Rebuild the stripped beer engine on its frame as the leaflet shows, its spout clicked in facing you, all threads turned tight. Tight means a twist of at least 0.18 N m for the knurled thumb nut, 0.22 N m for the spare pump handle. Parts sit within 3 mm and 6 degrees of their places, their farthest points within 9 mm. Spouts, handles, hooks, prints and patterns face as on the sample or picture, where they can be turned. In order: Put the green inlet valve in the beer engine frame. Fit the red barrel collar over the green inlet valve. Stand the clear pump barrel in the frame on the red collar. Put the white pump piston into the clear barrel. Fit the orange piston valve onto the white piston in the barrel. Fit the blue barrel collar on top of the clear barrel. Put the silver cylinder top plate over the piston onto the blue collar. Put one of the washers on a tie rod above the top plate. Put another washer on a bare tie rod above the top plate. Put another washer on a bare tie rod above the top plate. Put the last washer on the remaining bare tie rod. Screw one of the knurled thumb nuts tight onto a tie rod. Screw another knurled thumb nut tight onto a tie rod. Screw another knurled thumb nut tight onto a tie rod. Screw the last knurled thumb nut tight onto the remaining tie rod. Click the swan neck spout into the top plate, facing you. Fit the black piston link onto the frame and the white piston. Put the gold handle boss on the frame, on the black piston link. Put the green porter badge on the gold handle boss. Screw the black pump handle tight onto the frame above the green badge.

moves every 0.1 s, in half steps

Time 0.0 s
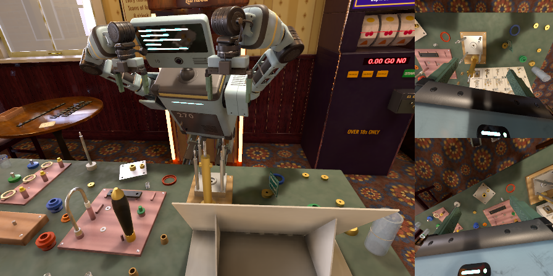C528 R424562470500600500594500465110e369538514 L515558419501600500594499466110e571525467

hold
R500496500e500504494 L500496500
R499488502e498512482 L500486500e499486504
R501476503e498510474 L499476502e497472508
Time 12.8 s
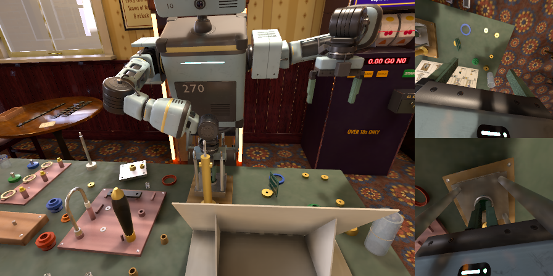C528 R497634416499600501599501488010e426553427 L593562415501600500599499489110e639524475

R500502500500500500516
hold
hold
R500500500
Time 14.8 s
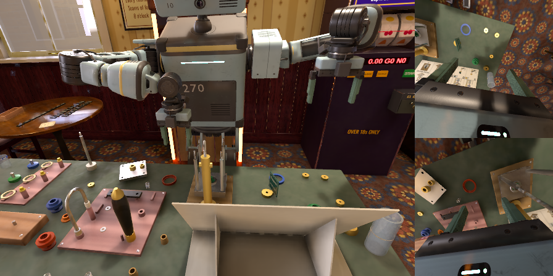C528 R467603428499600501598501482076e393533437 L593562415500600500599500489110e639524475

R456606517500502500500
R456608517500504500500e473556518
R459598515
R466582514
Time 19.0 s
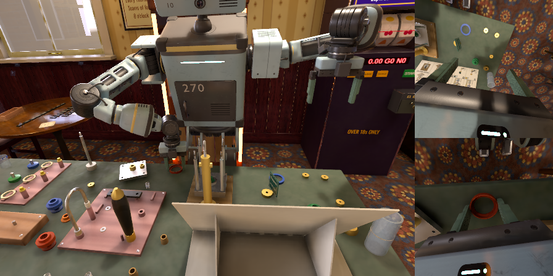C528 R458648452499600501600501505058e389561443 L593562415501600500599499489110e639523475

R500504500500500500490
R500504500500500500490
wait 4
R501492498
R503478497
R507452492
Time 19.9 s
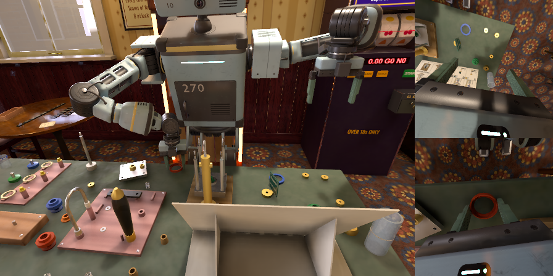C528 R458644452499600501600501505058e389560442 L593562415501600500599499489110e639523475

R513432487500502500500e503454484
R525412477500504500500e514440477
R536400468500504500500
R540394463500504500500
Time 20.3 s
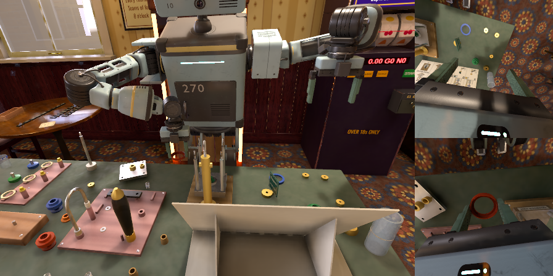C528 R464624446499600500600501503058e392548438 L593562415501600500599499489110e639524475

R541394461502506501500
R541394461502506501500
R543394462500504500500
R545406461500506500500e538440488
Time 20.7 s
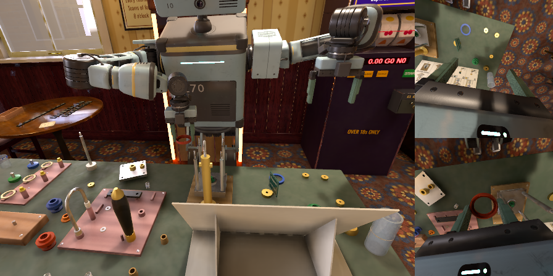C528 R474601438499600501600501498058e398534435 L593562415501600500599499489110e639524475

R549420455500506500500e542448487
R559446446500508500500
R568472439500508500500
R567498440500508500500
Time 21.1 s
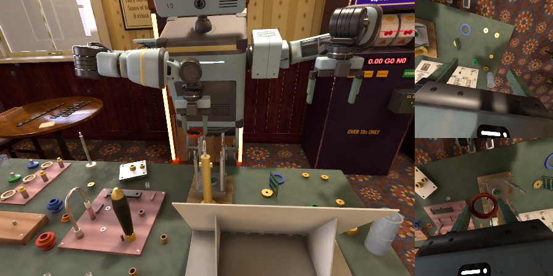C528 R487590426498600501600502493058e410527431 L593562415501600500599499489110e639524475

R557520450498508499500
R543550462498506499500
R528574474
R518582483499502497500
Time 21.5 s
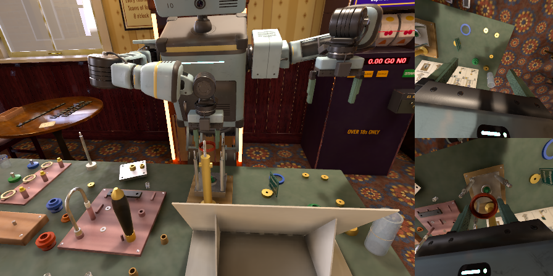C528 R496602418499600501599502489058e421533427 L593562415501600500599499489110e639524475

R512576489
R508556494
R505534498e513512498
R503514499
